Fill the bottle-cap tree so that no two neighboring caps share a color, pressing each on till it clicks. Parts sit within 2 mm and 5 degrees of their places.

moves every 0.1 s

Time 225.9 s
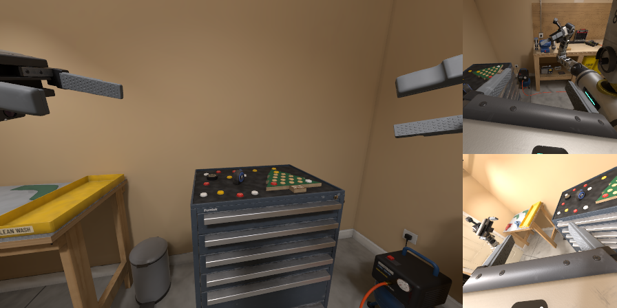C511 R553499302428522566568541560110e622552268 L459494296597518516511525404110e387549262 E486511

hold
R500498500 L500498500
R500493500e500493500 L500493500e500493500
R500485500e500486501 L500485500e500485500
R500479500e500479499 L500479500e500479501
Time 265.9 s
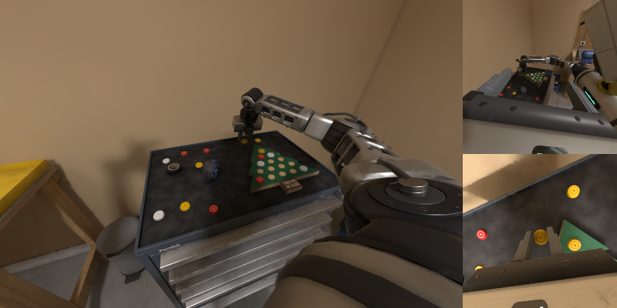C534 R514587401494592539599500516029e571546332 L431485269578518560555525420110e383540205 E458534

R537499465499507500500
R537501465499507500500
R536503465499507500500
R535506467499507500500
R529510473499505500500
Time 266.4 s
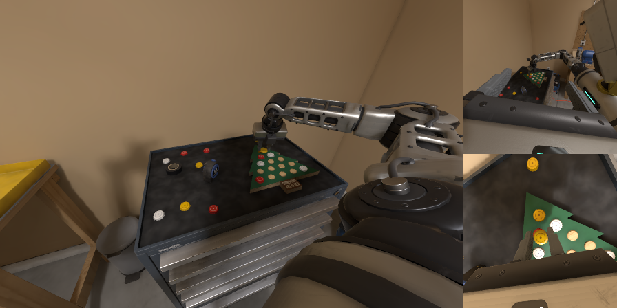C534 R534588383499592539600500503029e592534318 L431485269578518560555525420110e383540205 E458534

R520513481500504500500
R510513490
R503511497
R501506500
R500503500
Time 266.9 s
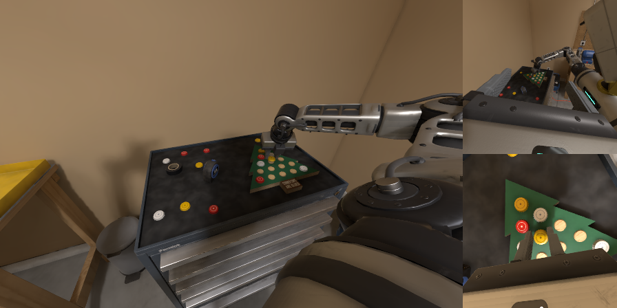C534 R539593378500592539600500500029e596529314 L431485269578518560555525420110e384540205 E458534

hold
hold
R500503500
R500506500
R500507500
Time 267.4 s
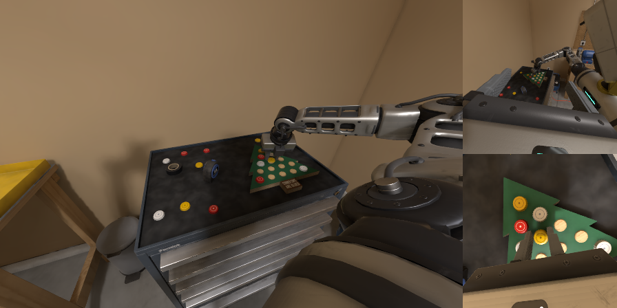C534 R539595378500592539600500500029e596530314 L431485269578518560555525421110e383540205 E458534

R500506500
R500504500
hold
hold
R500507500
R500512500
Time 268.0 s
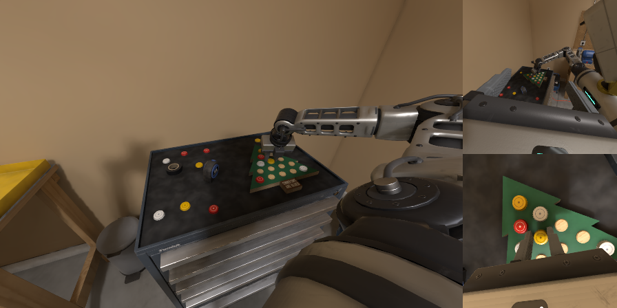C534 R539596378500592540600500500029e596530314 L431485269578518560555525421110e384540205 E458534

R500516500
R501517500
R501509500
R501501500
R500499500
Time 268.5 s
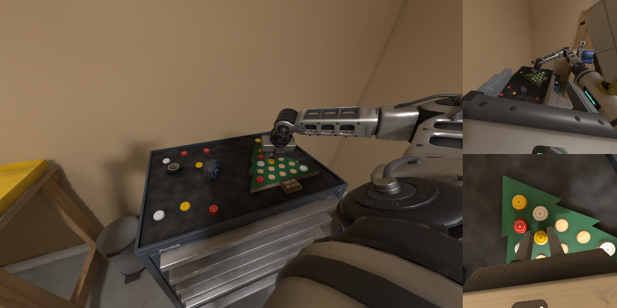C534 R539596378500592539600500500029e596530314 L431485269578518560555525421110e384540204 E458534

hold
hold
hold
R500498500500500500510
R501498500500500500508
hold
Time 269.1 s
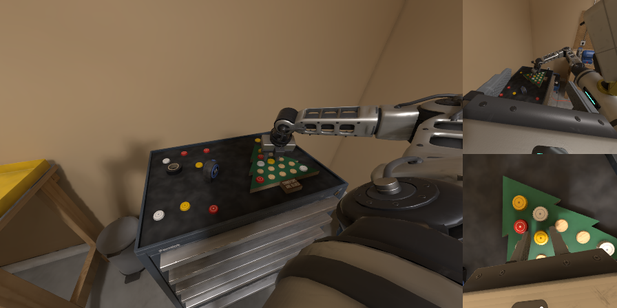C534 R539596378500592539600500500037e596530314 L431485269578518560555525421110e384540205 E458534

hold
R499499500
R498492500
R494484502500499500500
R481481507500496500500
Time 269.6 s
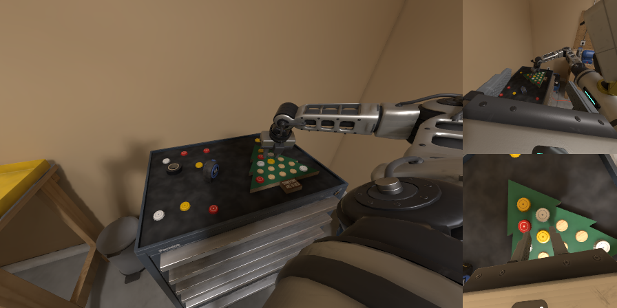C534 R537591379500592539600500501037e595530314 L431485269578518560555525421110e383540205 E458534

R466483513500493500500
R454489517500491500500
R449494519500491500500
R448497520500490500500e458527530
R447498520500490500500e457519526
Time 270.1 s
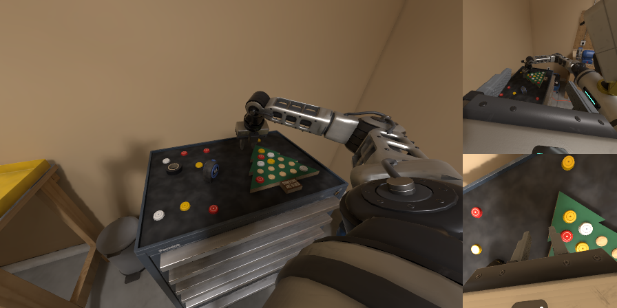C534 R512587388493592538598500518037e580544328 L431485269578518560555525421110e383540205 E458534

R447498520501490500500
R447500520501490500500
R448502519500490500500
R448503519500490500500
R448504520501490500500
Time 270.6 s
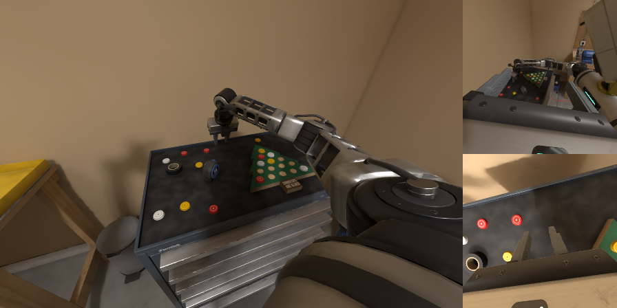C534 R484587398486592536593500536037e553550338 L431485269578518560555525421110e383540205 E458534

R450507519501490501500
R460512515501492501500
R473517511501495500500
R487516506501497500500
R496512502
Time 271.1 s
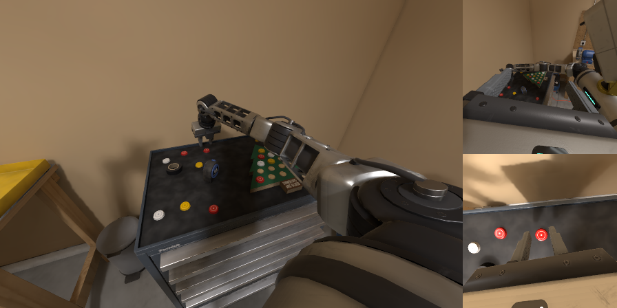C534 R468594404482592535589500546037e533551339 L431485269578518560555525421110e384540205 E458534

R500507501
hold
hold
hold
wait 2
R500508500500500500511
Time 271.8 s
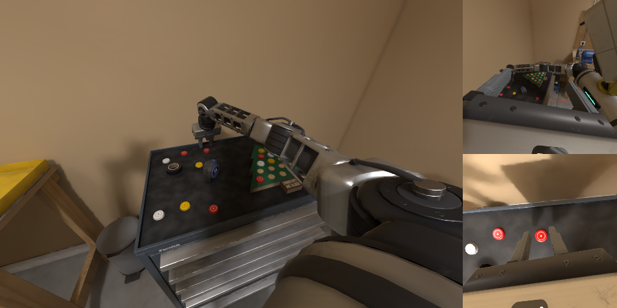C534 R468595404482592535589500546038e533552339 L431485269578518560555525421110e384540205 E458534

R500516499
R500515499
R500508500
R500504500
hold
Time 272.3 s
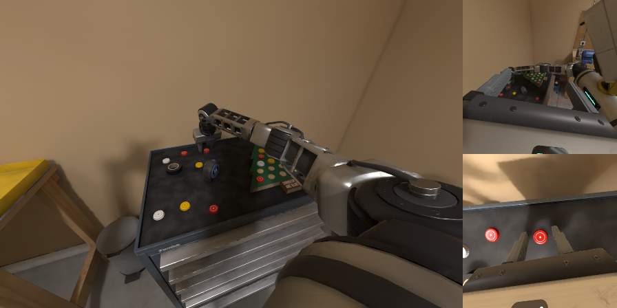C534 R468600404482592535589500546048e533554338 L431485269578518560555525421110e384540205 E458534

hold
hold
R500499500500500500460
R500499500500500500460
R500500500500500500470
hold
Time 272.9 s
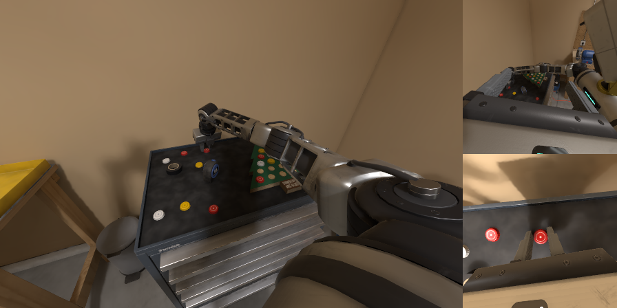C534 R468600404482592535589500546028e533554338 L431485269578518560555525421110e384540205 E458534

R500495500
R501486500
R508478498500502500500
R521474494500505500500
R535476491500507500500
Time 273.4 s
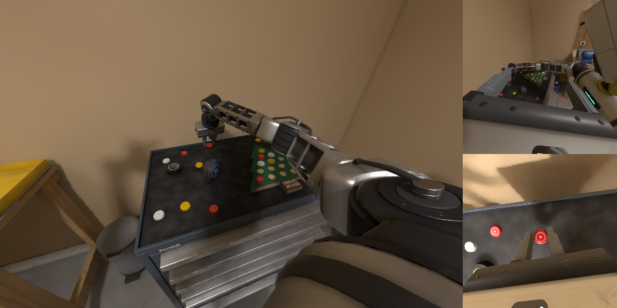C534 R474591402484592536591500542028e538551339 L431485269578518560555525420110e384540205 E458534

R546484488499509500500
R552491486499510500500
R553495485499511500500
R554497485500511500500
R554499485500511500500
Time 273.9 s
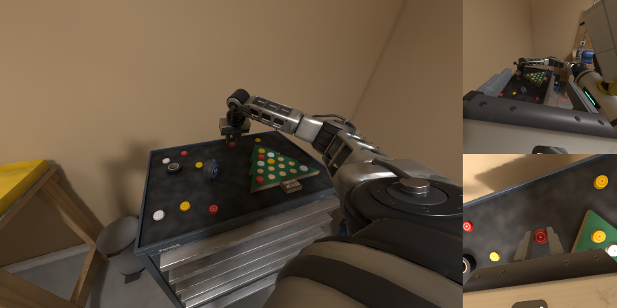C534 R502587395490592539597500524028e564549335 L431485269578518560555525420110e384540205 E458534

R554500485499511500500
R554500485499511500500
R554500485499511500500
R554501485500511500500
R553503485500510500500
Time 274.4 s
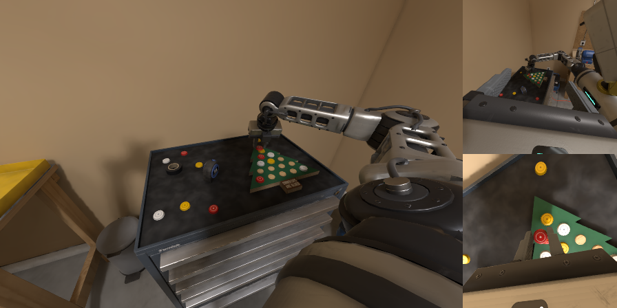C534 R531587387498592540600501504028e587539323 L431485269578518560555525420110e383540205 E458534

R553504485499510499500
R548507487499510499500
R538510490500508500500
R524512493500505500500
R511512497
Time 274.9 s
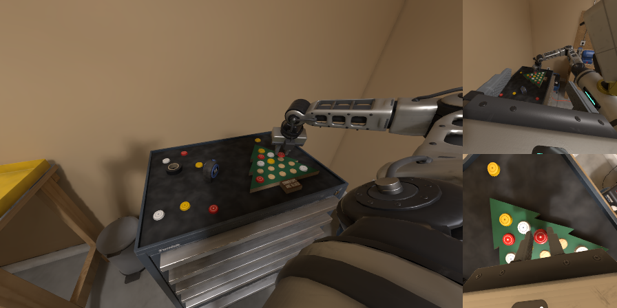C534 R550591381504592539599500490028e598526310 L431485269578518560555525420110e383540205 E458534

R503509499
R500504500
hold
hold
R500504500
R499507500
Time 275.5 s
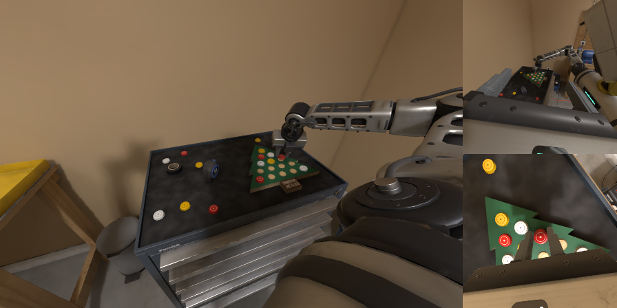C534 R551594381504592539599500490028e598526310 L431485269578518560555525421110e384540205 E458534

R499508500
R500507500
hold
hold
hold
R500508500
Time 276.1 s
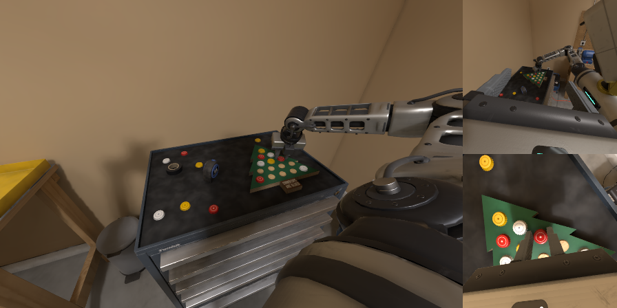C534 R550596382504592540599500490028e598526311 L431485269578518560555525421110e384540205 E458534

R500513500
R500517500
R501518500
R500509500
R500500500
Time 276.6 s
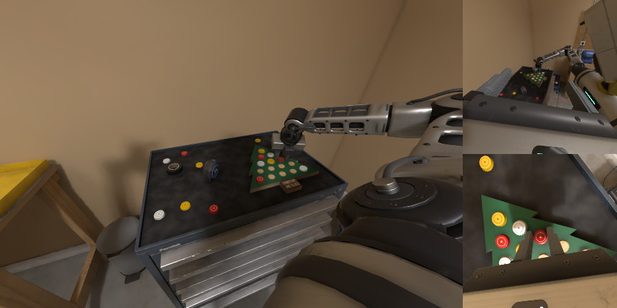C534 R551596382504591540599500490028e598526311 L431485269578518560555525421110e384540205 E458534

R500498500
hold
hold
hold
R500498500500500500510
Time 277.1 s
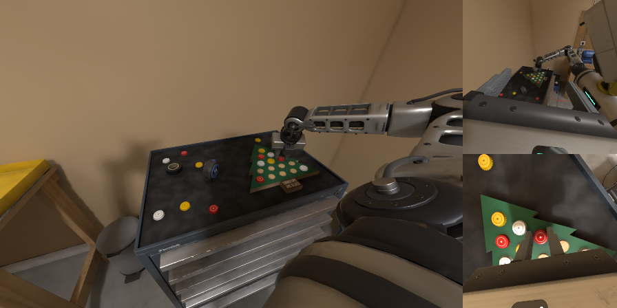C534 R550596381504592539599500490031e598526311 L431485269578518560555525421110e383540205 E458534

R500498500500500500509
R500498499
R500491501
R498483505e501505500
R494481519501499500500
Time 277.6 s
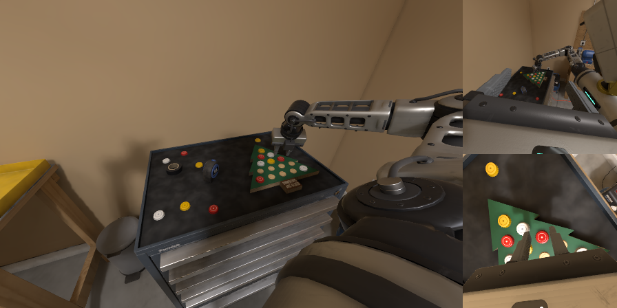C534 R550591383504592539600500490037e598527311 L431485269578518560555525421110e383540205 E458534

R488483533502497500500
R484489545502496500500
R482494551503496500500
R481498554503496500500
R481500554503496500500
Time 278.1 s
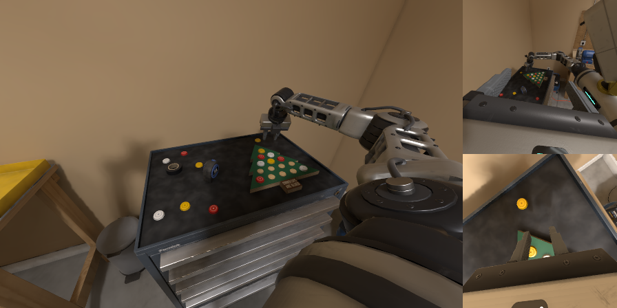C534 R541586408501590543600501497037e585540325 L431485269578518560555525421110e383540205 E458534

R481503554504496500500
R482506551504496499500
R485513540503496499500
R490517527
R496516514502499500500
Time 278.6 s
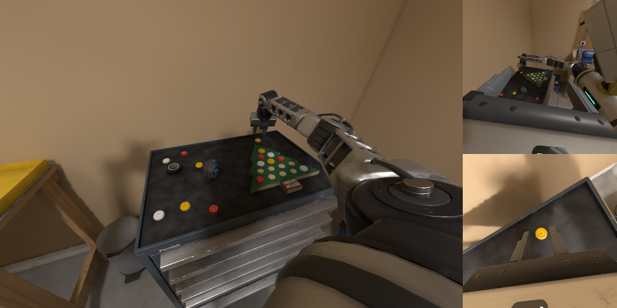C534 R533592429498589546600500503037e561548336 L431485269578518560555525421110e384540205 E458534

R499512506
R501508501
hold
hold
hold
R500508500500500500511
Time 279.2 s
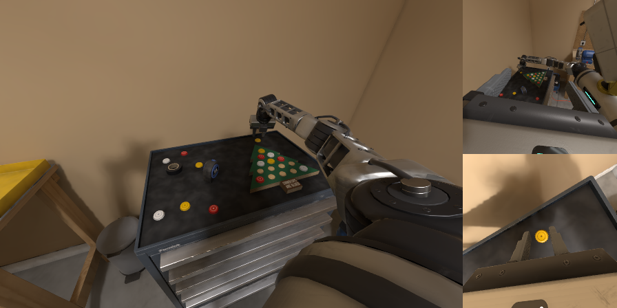C534 R533595429498588547600500503037e560549336 L431485269578518560555525421110e384540205 E458534

R500515501
R500514501
R500509500
hold
hold
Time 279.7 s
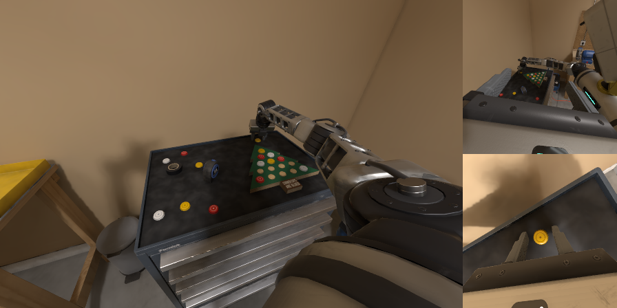C534 R533600430498588547600500503048e559551336 L431485269578518560555525421110e383540205 E458534

hold
R501500500500500499460
R501500500500500500460
R500500500500500500460
R500500500500500500490
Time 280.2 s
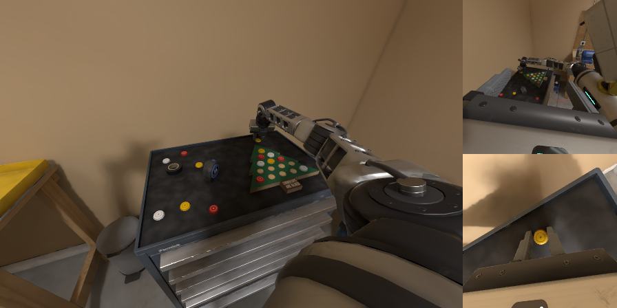C534 R533600430498588547600500503029e560551336 L431485269578518560555525421110e383540205 E458534

R500499500500500500490
R500491500500500500490
R500482498
R498475488
R497473476500499500500
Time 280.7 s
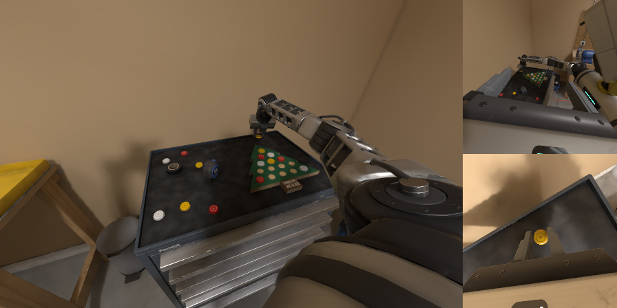C534 R533592426498588547600500504029e563549335 L431485269578518560555525420110e384540205 E458534

R496478463500498500500
R495486453
R494493448499498500500
R494497447499497500500
R494499447
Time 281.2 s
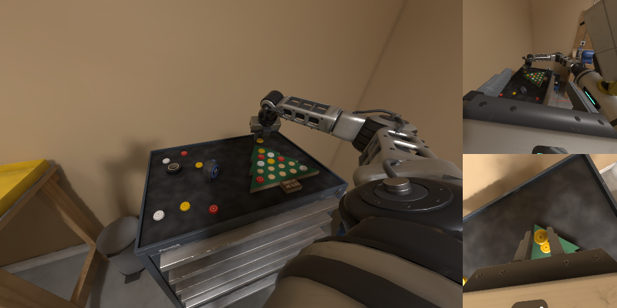C534 R530586401497588548600499508029e583542326 L431485269578518560555525420110e384540205 E458534

R494500447499498501500
R493501447499497501500
R493502447499497500500
R494503447499498500500
R494506449499498500500
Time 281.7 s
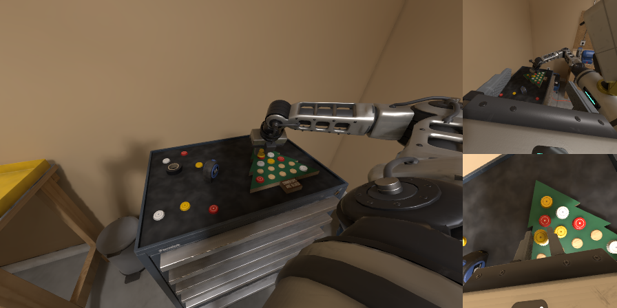C534 R527587373495588547599500511029e594532316 L431485269578518560555525420110e384540205 E458534

R495510458
R496513470499499500500
R498513484
R499511494
R500507499
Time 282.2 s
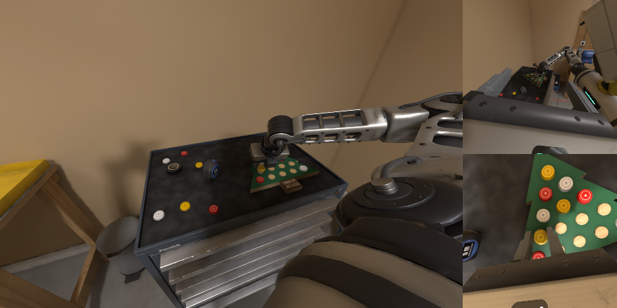C534 R526593362494588547599500513029e596529313 L431485269578518560555525420110e383540205 E458534

hold
hold
hold
R500503500
R499506500
R499507500
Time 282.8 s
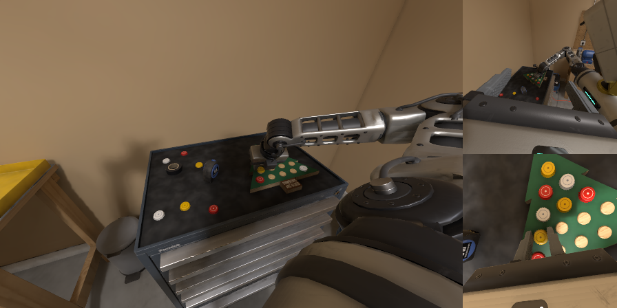C534 R526595362494588547599500513029e596529314 L431485269578518560555525421110e383540205 E458534

R500507500
hold
hold
hold
R500507500
R500511500
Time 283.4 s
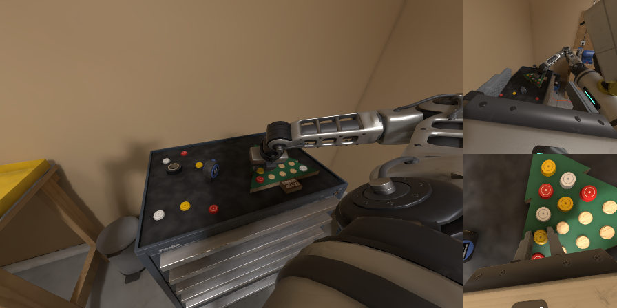C534 R526596363494588548599500513029e595529315 L431485269578518560555525421110e383540205 E458534

R500515500
R501517500
R501508499
R501500499
R500498499
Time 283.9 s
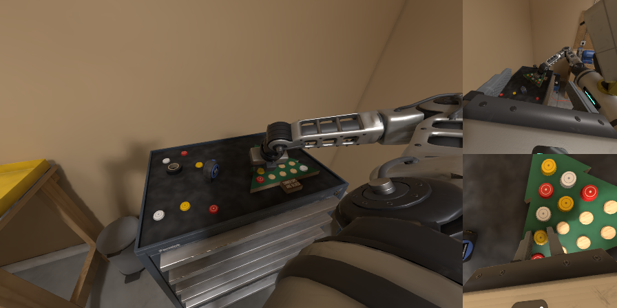C534 R526596362494588547599500513029e595529314 L431485269578518560555525420110e384540204 E458534

hold
R500498500
hold
R500498500500500500510
R501498500500500500508
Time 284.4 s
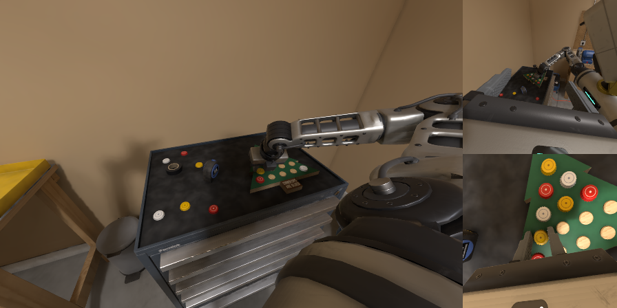C534 R526596362494588546599500513038e595529314 L431485269578518560555525421110e383540205 E458534

hold
hold
R499499500
R498492499500499500500
R496485497500498500500e502502498
R488482488498494498500
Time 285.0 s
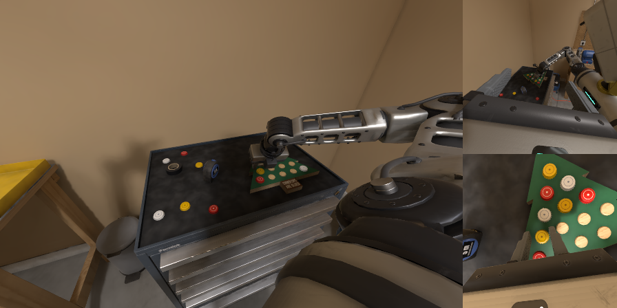C534 R525592362493588546599500514037e596529313 L431485269578518560555525421110e384540205 E458534

R476483478496490498500
R468488470494487497500
R464494467493484497500
R462498466493483497500
R462499466494484497500
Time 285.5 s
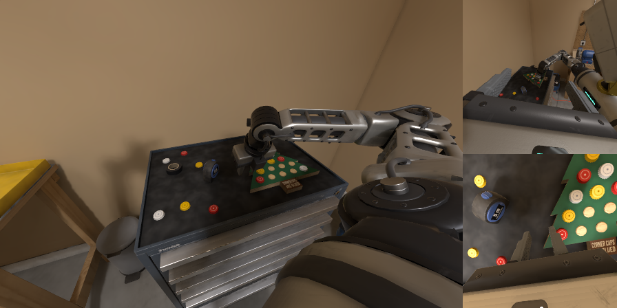C534 R509586346488593535592498538037e587538322 L431485269578518560555525421110e383540205 E458534

R463501465494484497500
R463503465493484497500
R463505465493484497500e456521521
R464508467493485497500
R472513474495488497500
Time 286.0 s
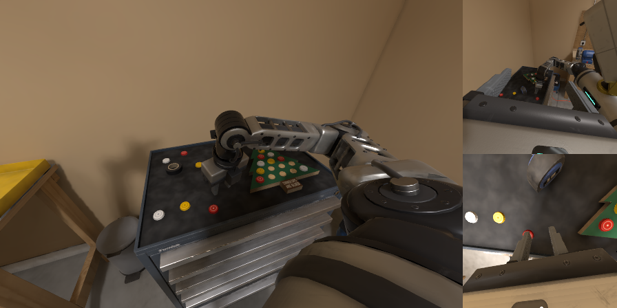C534 R489588328485597519577499564037e565551334 L431485269578518560555525421110e384540205 E458534

R481518482497492498500
R491517491498496500500
R497512497
R500506500
R500502500500500500500
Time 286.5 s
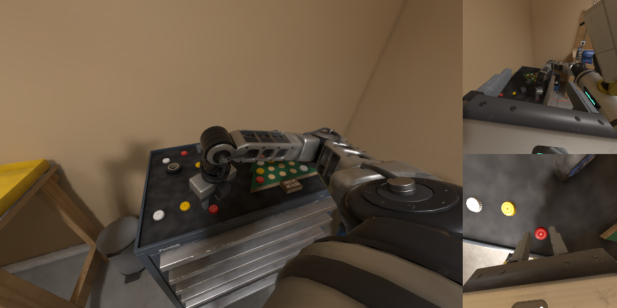C534 R484595323485598515572500569037e560556335 L431485269578518560555525421110e383540205 E458534

hold
hold
R500508500500500500511
R500515500
R501514500
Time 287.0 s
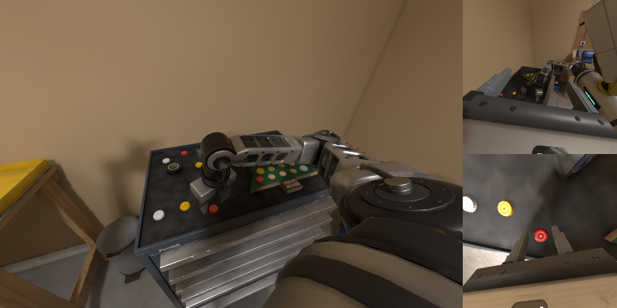C534 R484599323486598515572500570048e560557334 L431485269578518560555525421110e384540205 E458534

R500508500
R500504501
hold
R500500500
hold
R500500500500500500460
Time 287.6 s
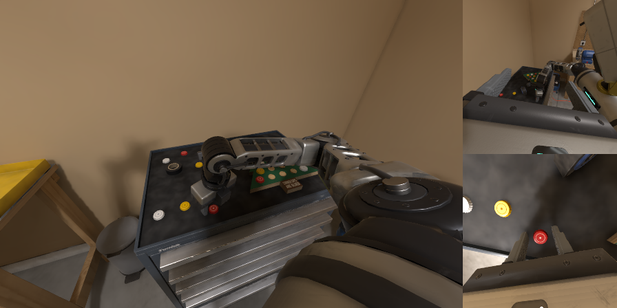C534 R484601323486598515572500569048e561558334 L431485269578518560555525421110e383540205 E458534

R500500500500500500460
R500500500500500500464
hold
R500498500
R500491500
R502483502500501500500
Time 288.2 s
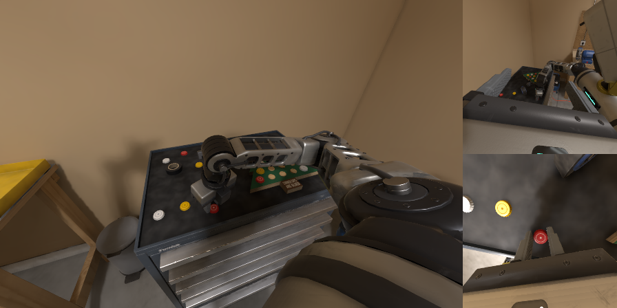C534 R484599323486598515572500569029e560557334 L431485269578518560555525421110e383540205 E458534

R510476508500504500500
R519473515500508500500
R529478524500512500500
R537486530500515500500
R541493533500516500500
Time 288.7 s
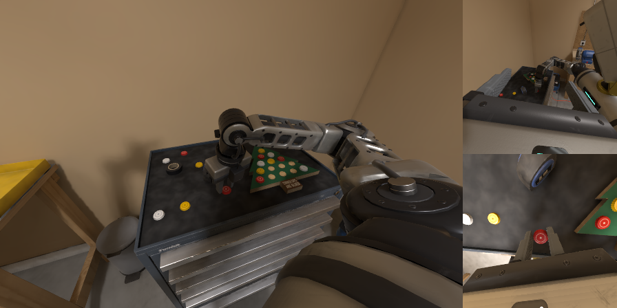C534 R496588333488598517583500556029e573548331 L431485269578518560555525421110e384540205 E458534

R541496533500516500500
R541498533500517500500
R541499533500517499500
R541500533500517499500
R541501533500516500500
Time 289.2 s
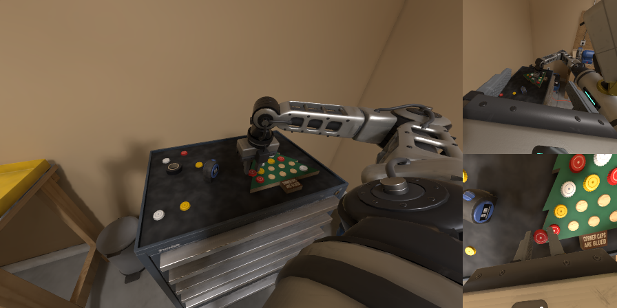C534 R518587350494598519596500528029e590536320 L431485269578518560555525421110e383540205 E458534

R541503533500516500500
R539505531501516500500
R532509526501513500500
R524512518500510500500
R513512510
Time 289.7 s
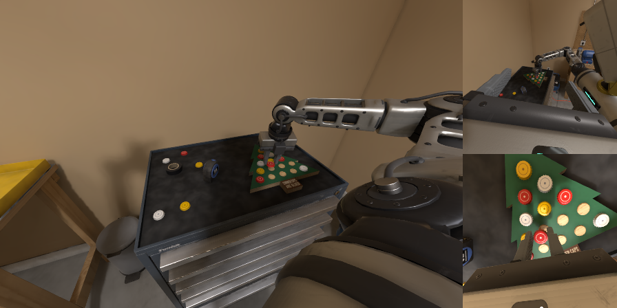C534 R536590365499598520600501503029e596529313 L431485269578518560555525421110e383540205 E458534

R504510504
R500507500
hold
hold
hold
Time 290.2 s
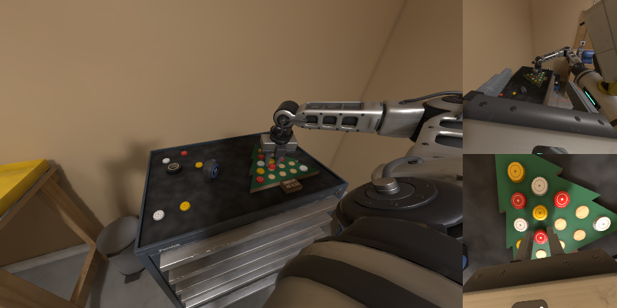C534 R537593366499598520600500502029e596529314 L431485269578518560555525421110e383540205 E458534

R499502500
R499506500
R500508500
R500507500
R500504500
